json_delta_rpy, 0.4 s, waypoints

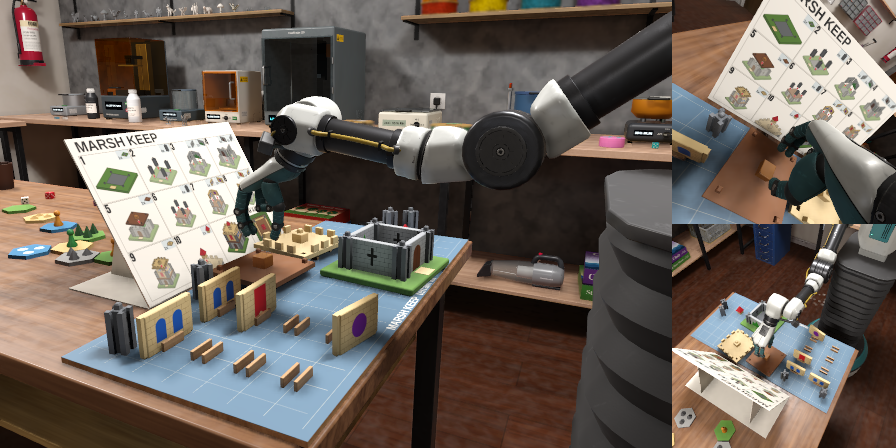R 689 -217 100, 0 0 -100, 100 -8 0, 39, tips 15 19 124, 24 74 125, 6 74 125, -10 40 66, -21 39 60. Base. Camera 184 507 357, 43 -86 -27, -90 -44 0

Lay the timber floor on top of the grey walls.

{"arm": {"position": {"x": -0.1, "y": -0.3, "z": -49.2}, "thumb": {"thumb_x": 0.1, "thumb_y": 0.1, "thumb_z": 0.0}, "index": {"index_x": -0.1, "index_y": 0.7, "index_z": 0.1}, "middle": {"middle_x": -0.1, "middle_y": 0.8, "middle_z": 0.2}, "ring": {"ring_x": -0.1, "ring_y": -0.1, "ring_z": -0.2}, "little": {"little_x": 0.3, "little_y": 0.0, "little_z": 0.1}}, "base": {"forward": 0.0, "left": 0.1, "turn_left": 0.0}}
